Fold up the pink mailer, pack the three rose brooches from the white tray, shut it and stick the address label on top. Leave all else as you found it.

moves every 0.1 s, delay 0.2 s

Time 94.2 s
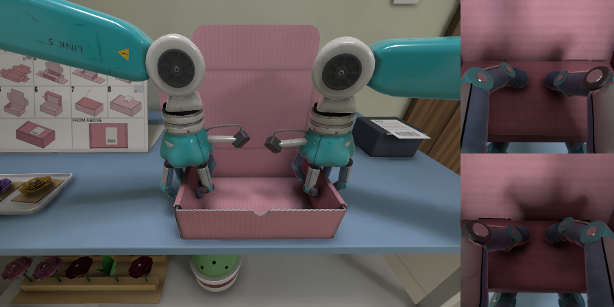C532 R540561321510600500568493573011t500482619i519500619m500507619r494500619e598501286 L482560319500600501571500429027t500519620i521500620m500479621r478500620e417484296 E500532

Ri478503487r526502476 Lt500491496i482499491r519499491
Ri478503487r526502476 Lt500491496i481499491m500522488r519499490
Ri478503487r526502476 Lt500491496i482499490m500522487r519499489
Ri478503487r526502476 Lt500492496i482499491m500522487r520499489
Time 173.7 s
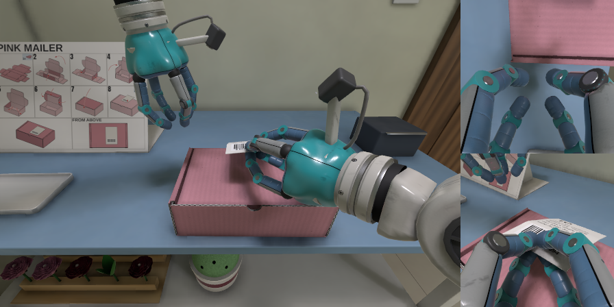C532 R508534312438518576563570534002t500493622i507500622m500508622r492500622e574550212 L477528329515598509570496429026t500520623i519500623m500481623r480500623e403482293 E500532

R512498499i493499496m501493496
R514502499495500500500m501493496 L506500500t500499500i498500500m500501500r502500500
R510509498487499500500m501494496 L515502501t500496498i493500497m500506498r507500497
R505513498482500501500m501494497 L526504503499500501500t500497500i497500500m500503500r503500500
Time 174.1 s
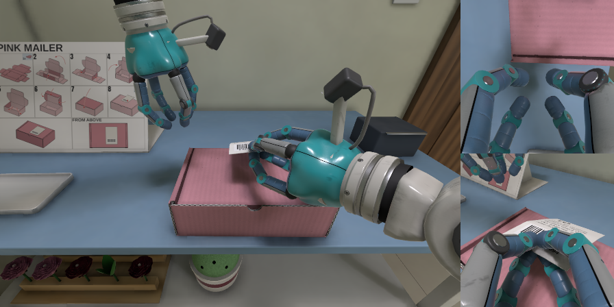C532 R511534312438519576563570534002t500493622i507500622m500507622r492500622e577550212 L477528329515598509570496429026t500520623i519500623m500481623r480500623e404482293 E500532

R502514498481500501500m501494497r505499498 L535505505499500502500t500498500i496500499m500503499r503500499
R501512499484500500500m501494497r505499497 L540506505499501502500t500495498i492500497m500507497r507500497
R500509499489500500500m501493497 L541507505t500501500i499500500m500500501r501500500
R500504499493501500500m501494497 L539510503499500502500t500497499i495500498m500505498r505500498
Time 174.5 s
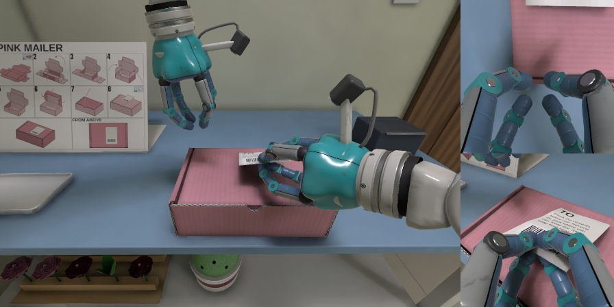C532 R513539311437534570562576518002t500493622i507500622m500508622r492500622e575550214 L487530330514599508570496429020t500517622i515500623m500484622r484500622e414483296 E500532

R500501499m501494497 L538514500499500503500t500501502i505500502m500497502r496500502
Rm501494497 L535518497499500504500t500498500i498500499m500503499r502500499
Rm501494497 L530521495498500504500t500501501i505500502m500497502r496500502
Rm501494497 L521523495498500504500
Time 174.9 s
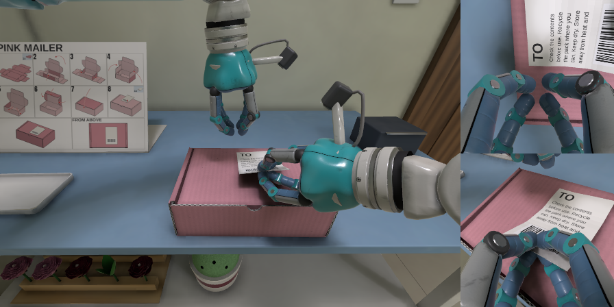C532 R513542311438542566562578508002t500493622i507500622m500507622r492500622e573550216 L504535332511599505570496428014t500515622i511500621m500487621r488500621e433483297 E500532

Rm501494497 L512523496499500503500
Rm501494497 L505520497499500502500
Rm501494497 L501515498
Rm501493496 L500511498500501501500
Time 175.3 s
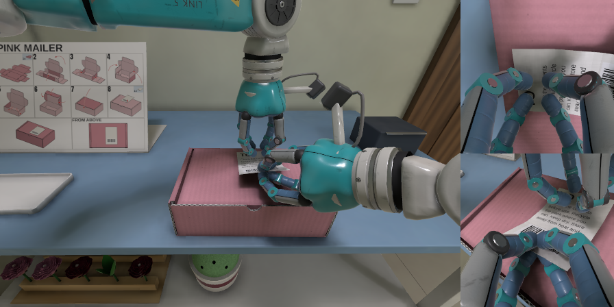C532 R513542311438542566562578508002t500493622i507500622m500507622r492500622e573550216 L513545330505600502570499429017t500516623i515500623m500485623r485500623e447486295 E500532

Rt500505497m501492495r506500497 Lm500498501
Rt500506497i491500495m501491494r507500496 Lt500501501
Rt500506496i490500494m501490493r508500495 Li500500501
Rt500507496m501489493r509500495 Lt500497499i495500498m500504499r504500499
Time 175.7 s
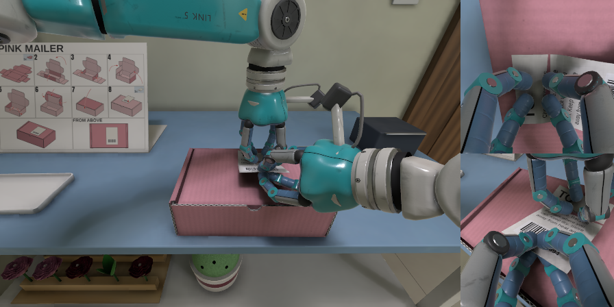C532 R513543311438542566562578508002t500493622i507500622m500508622r492500622e573551216 L514547330503600503569500428016t500515622i515500622m500486622r485500622e449487295 E500532

R500497501497499500500i489500493m501488493 Lt500494497i490500495m500509496r509500496
R500494503493499500500t500508495i487500492m501487492r511500494 L500511499t500492497i488500495m500511495r511500495
R500492505490500500500t500509495i486500492m501486492 L498511500t500495498i492500496r508500496
R500492506488501500500m501486492e495498523 L496510502500499501500i496500498m500504498r504500498
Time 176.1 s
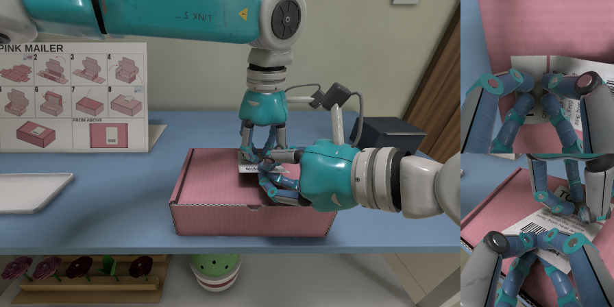C532 R513542311438543565562578508001t500493622i507500622m500508622r493500621e573551217 L514548330504600502569499428012t500513621i512500621m500488621r488500621e449487294 E500532

R500493504490500500500t500504497i493500496m501493496r506500497e497498520 Lt500500501i499500500m500502500r501500500
R500495502t500499500i501500500m500501500r499500500 Lt500502502i500500501m500500501r499500501
R500495499t500498500i502500500m500502500r498500500 Li501500501m500499501
R500493496t500497500i503500500m500503500r497500500 Lt500503503i502500502m500498502r498500502
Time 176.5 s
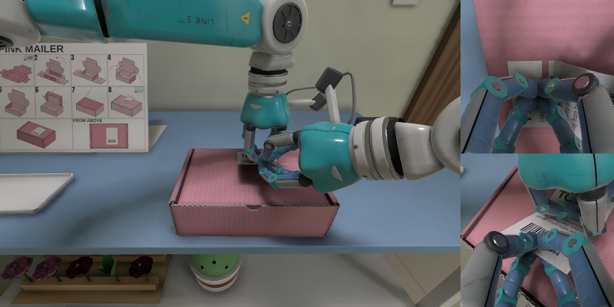C532 R513540313438552558562578496001t500493622i506500622m500507622r493500622e571550226 L515549330504600502569499428003t500509619i507500619m500493618r492500618e450488294 E500532

R500492494t500496500i504500500m500503499r497500500 Li503500502m500497502r497500502
R500491493t500495500i505500500m500502498r496500499 Lt500504503i504500502r496500502
R499490490t500496501i505500501m500504500r493500501 Li505500503m500496503r495500503
R500490486t500497501i505500501m500503500r493500501 Lt500505503i505500503m500495503
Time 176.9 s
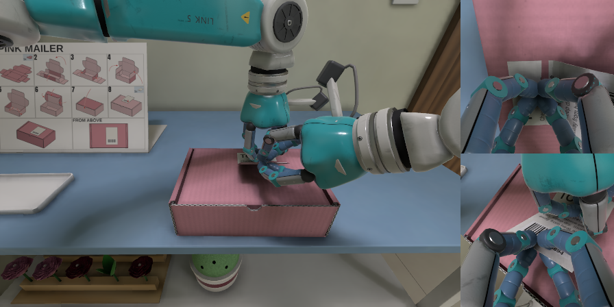C532 R513538312438553557562578495009t500490622i509500622m500512623r490500622e570550226 L515548330504600502569499428003t500509619i507500619m500493619r492500619e450487294 E500532

R501493488t500498501m500496497r496500501 Li505500503m500494503r494500503
R501495492m500490495 Lr495500503
Rm500485493 Lm500495503
Rt500499500m500483492 Li504500502m500497502r497500502
